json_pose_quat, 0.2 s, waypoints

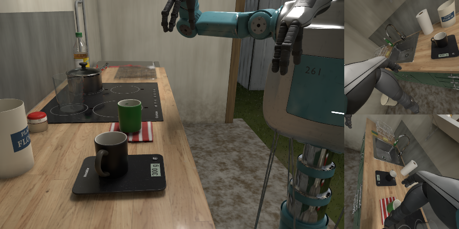R 317 -392 360, 0 0 -100, 100 0 0, 96, tips 15 -12 123, 21 106 124, 4 106 125. L 408 -33 308, 0 0 -100, -100 0 0, 96, tips 15 12 123, 21 -106 124, 4 -106 125. Camera 1006 144 409, -72 -59 -36, -64 77 1
{"right": {"position": [0.317, -0.392, 0.360], "rotation": [0.001, 0.707, 0.708, 0.001], "gripper": 0.096, "thumb": [0.015, -0.012, 0.123], "index": [0.021, 0.106, 0.124], "middle": [0.004, 0.106, 0.125]}, "left": {"position": [0.408, -0.033, 0.308], "rotation": [0.000, 0.707, -0.707, 0.000], "gripper": 0.096, "thumb": [0.015, 0.012, 0.123], "index": [0.021, -0.106, 0.124], "middle": [0.004, -0.106, 0.125]}}

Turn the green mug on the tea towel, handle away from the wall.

{"right": {"position": [0.325, -0.406, 0.340], "rotation": [0.015, 0.694, 0.720, 0.013], "gripper": 0.090, "thumb": [0.015, -0.004, 0.124], "index": [0.021, 0.098, 0.125], "middle": [0.004, 0.097, 0.125]}, "left": {"position": [0.408, -0.033, 0.309]}}
